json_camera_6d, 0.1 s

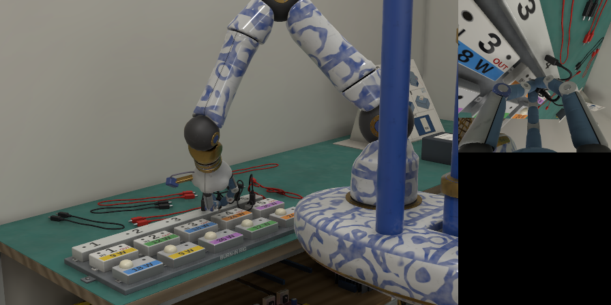R -27 116 1704, 12 62 78, 29 -77 57, 2, tips 0 -5 143, 10 2 144, -12 3 145. Base. Camera 599, -2 -97 -24
{"arm": {"position": [-0.027, 0.116, 1.704], "rotation": [-0.949, -0.158, 0.271, 0.291, -0.768, 0.570], "gripper": 0.002, "thumb": [0.000, -0.005, 0.143], "index": [0.010, 0.002, 0.144], "middle": [-0.012, 0.003, 0.145]}, "base": [0.000, 0.000, 0.000]}

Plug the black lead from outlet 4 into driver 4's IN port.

{"arm": {"position": [-0.028, 0.122, 1.706], "rotation": [-0.950, -0.158, 0.271, 0.290, -0.769, 0.570], "gripper": 0.009, "thumb": [0.000, 0.007, 0.135], "index": [-0.012, -0.007, 0.128], "middle": [0.014, -0.008, 0.128]}, "base": [0.000, 0.000, 0.000]}
